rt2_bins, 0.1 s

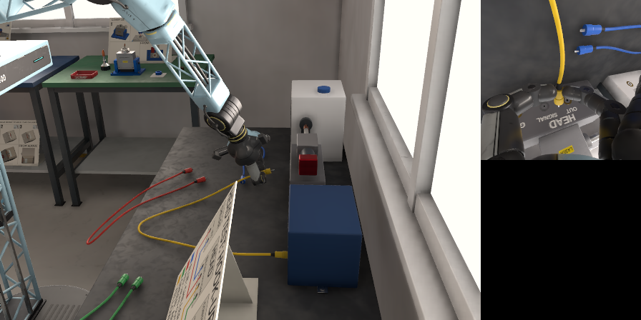R 838 105 72, 35 38 -85, -11 92 37, 7, tips 0 -18 157, 30 124 158, 0 12 159, -30 126 156. Camera 910 -1201 749, -10 90 -43, 100 9 -4

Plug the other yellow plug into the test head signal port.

0 134 124 124 130 130 121 255 128 128 128 128 128 128 128 128 128 128 128 128
